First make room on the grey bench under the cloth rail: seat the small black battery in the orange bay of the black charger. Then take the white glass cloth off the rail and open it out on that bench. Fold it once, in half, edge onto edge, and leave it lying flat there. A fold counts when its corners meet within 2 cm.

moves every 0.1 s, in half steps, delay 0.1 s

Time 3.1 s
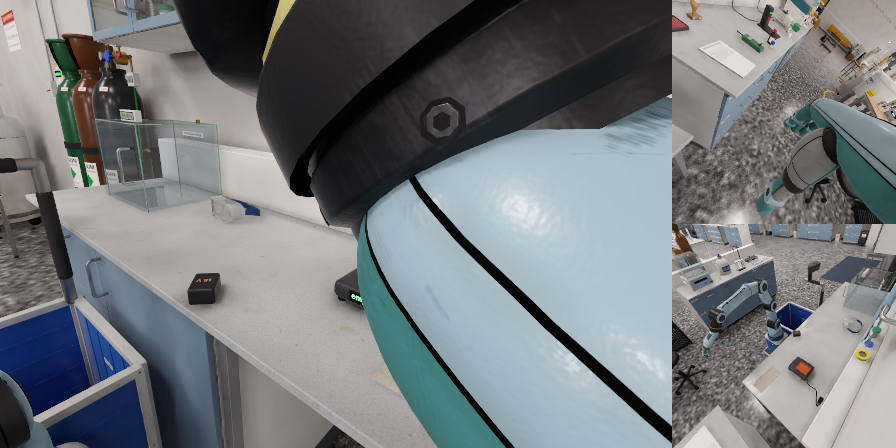C519 R523539257500600500580500440114t518487647i525624648m505625649r485625645l467623622e398488318

hold
R490502513500498500500t500503501i500496501m500496500r500496500l500497501
R476504535500494500500t500507501i500493501m500493500r500493500l500495503
R455508565500488500500t500510501i500490500m500490500r500490500l500493504
R438510591500484500500t500511500i500490500m500489500r500490500l500494503
R429516605500480500500t500510500i500490500m500489500r500489500l501494503
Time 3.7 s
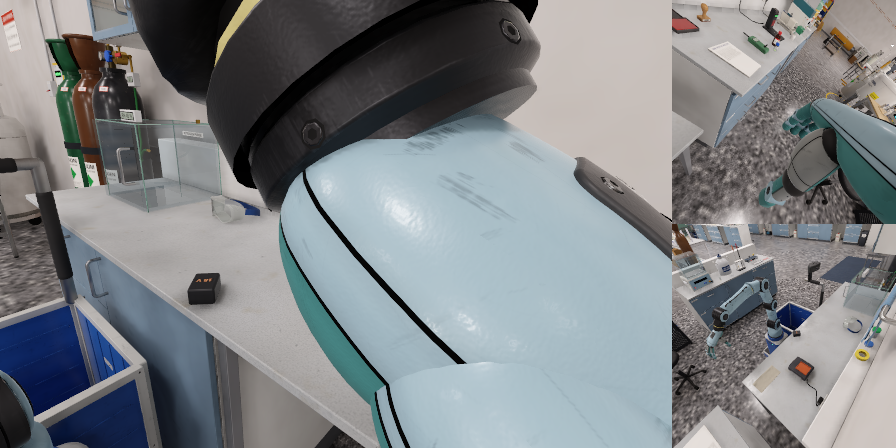C519 R520540261500600500582500442105t518494648i525616650m505618649r485618645l466618625e393487320

R424516610500480500500t500503500i500498500m500499500r500494500l500495502
R424518613500478500500t500514501i500492501m500496500r500495500l500496502
R422516615501478501500t500502500i500499500r500499500l500497501
R422516615501478501500t500503500i500498500m500498500r500498500
R422516615501478501500t501513499i500493500m500495500
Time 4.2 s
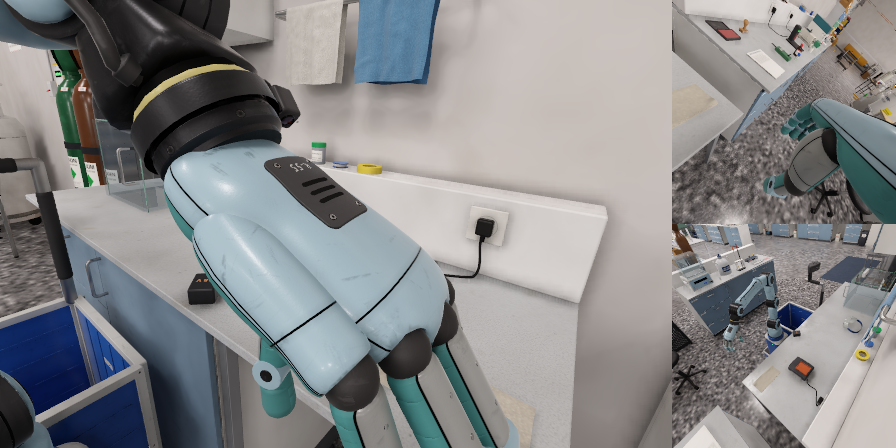C519 R503544286500600499590499456080t518508649i525605650m505607649r485607645l468607630e372487329

R422516615503480500500t500499499i500500499m500498500
R422518615503480500500t500506500i500497500m500496500
R422518615503480500500t499491500i500504500m500501500
R422516615501478501500t500494500i500502500
R421516616501478501500
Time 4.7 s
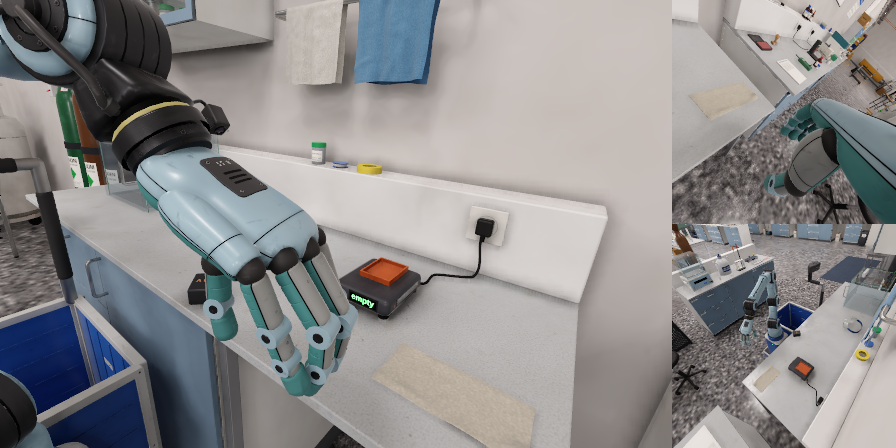C519 R488547307501600499595499468074t518512648i525603650m505604649r485606645l468606630e351490332

R421516616501478501500
R421516616501478501500
R424516613503478503500
R424516613504478501500
R422516615504478501500
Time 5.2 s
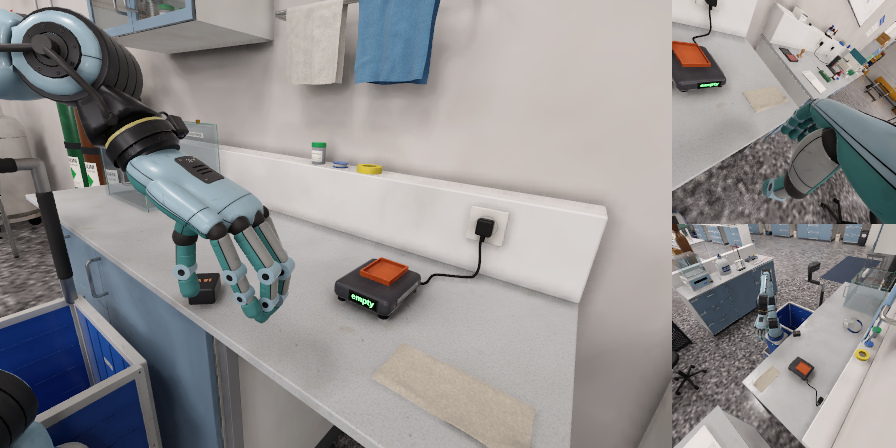C519 R471551333500600499599499485082t518506648i525605649m505606649r485606645l468606630e333496323

R421516616501478501500
R422516617501478501500
R421516616501480501500
R422516615503480503500
R424518616503480503500
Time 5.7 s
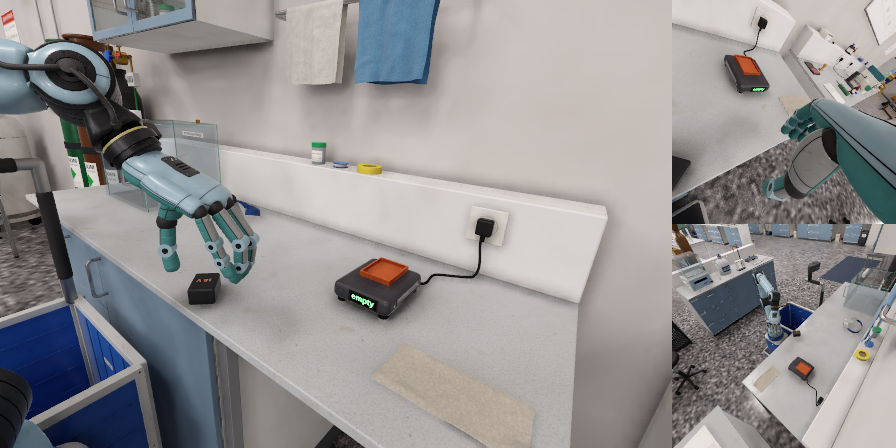C519 R456554354501600499600499498082t518506648i525605649m505606649r485606645l468606630e329501301

R428524617503478503500
R437532615501480501500
R448544609501484501500
R462554598503490503500
R475562588503492503500
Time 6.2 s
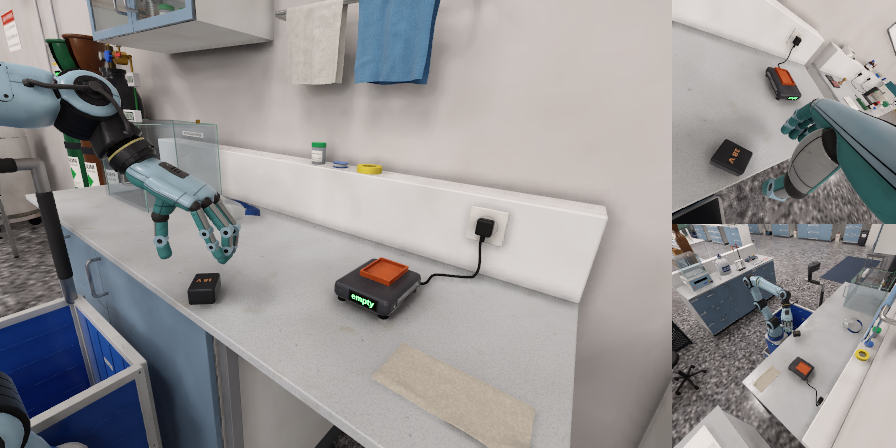C519 R441561379501600499599499513082t518506648i525605649m505606649r485606645l468606630e346500284

R486564574
R494558559
R499544541
R500524523
hold
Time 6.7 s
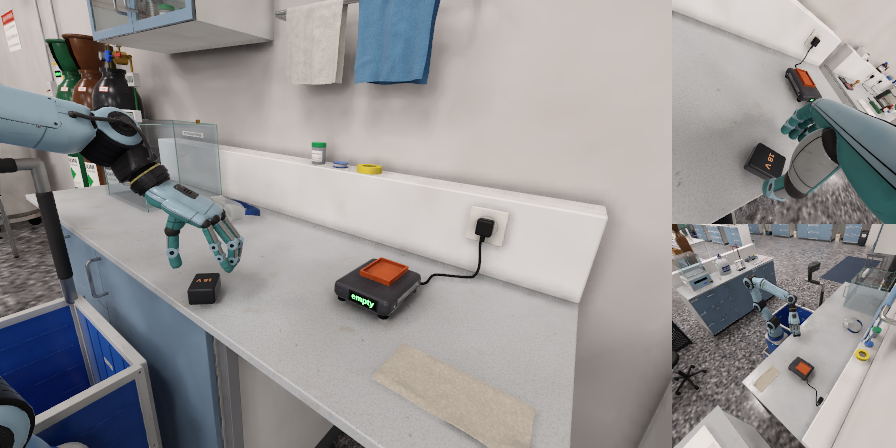C519 R439572392500600499599500515082t518506648i525605649m505606649r485606645l468606630e358496289

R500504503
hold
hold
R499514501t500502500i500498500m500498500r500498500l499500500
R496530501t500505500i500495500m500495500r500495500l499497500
